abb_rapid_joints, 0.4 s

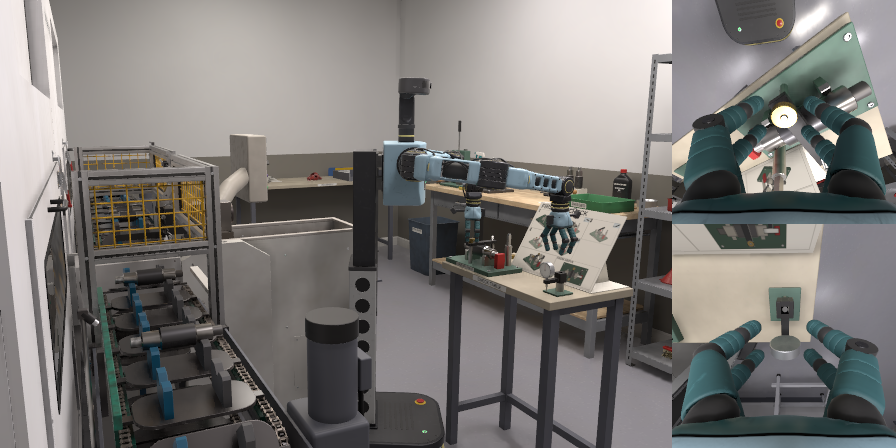R joints 87 37 -97 72 -90 78 -82, 577 -222 119, 3 2 -100, 47 -88 0, 46, tips 19 -31 131, 19 31 131, -19 31 131, -19 -31 131. L joints 82 46 -104 129 -106 79 167, 334 122 84, 0 0 -100, 13 99 0, 41, tips 19 28 131, 19 -29 131, -19 -29 131, -19 29 131. Torso joints 814. Base. Camera -55 -2251 568, -7 98 -18, 100 7 -1
T_ROB_R: MoveAbsJ [86.8,36.8,-97.2,72.0,-89.9,78.1,-82.3], vmax, fine, tool0;
T_ROB_R: g_MoveTo 46.1;
T_ROB_R: Set_thumb [18.6,-31.1,131.3];
T_ROB_R: Set_index [18.6,31.2,131.1];
T_ROB_R: Set_middle [-18.6,31.2,131.0];
T_ROB_R: Set_ring [-18.6,-31.4,130.6];
T_ROB_L: MoveAbsJ [82.5,46.2,-103.7,128.7,-106.4,78.6,167.3], vmax, fine, tool0;
T_ROB_L: g_MoveTo 40.5;
T_ROB_L: Set_thumb [18.7,28.1,131.4];
T_ROB_L: Set_index [18.6,-28.6,131.2];
T_ROB_L: Set_middle [-18.6,-28.6,131.1];
T_ROB_L: Set_ring [-18.6,28.5,130.9];
Set_torso [813.6];
Set_base [0.0,0.0,0.0];

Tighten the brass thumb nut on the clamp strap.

T_ROB_R: MoveAbsJ [86.7,36.7,-97.2,71.8,-89.8,78.1,-82.4], vmax, fine, tool0;
T_ROB_R: Set_thumb [18.5,-31.2,131.8];
T_ROB_R: Set_index [18.6,31.3,131.1];
T_ROB_R: Set_middle [-18.6,31.3,131.0];
T_ROB_R: Set_ring [-18.6,-31.7,130.6];
T_ROB_L: MoveAbsJ [82.4,45.0,-103.0,125.5,-105.4,78.4,165.1], vmax, fine, tool0;
T_ROB_L: g_MoveTo 10.1;
T_ROB_L: Set_thumb [18.8,18.3,131.3];
T_ROB_L: Set_index [18.6,-19.4,130.9];
T_ROB_L: Set_middle [-18.6,-16.3,131.1];
T_ROB_L: Set_ring [-18.6,15.5,130.9];
Set_base [0.0,0.1,0.0];
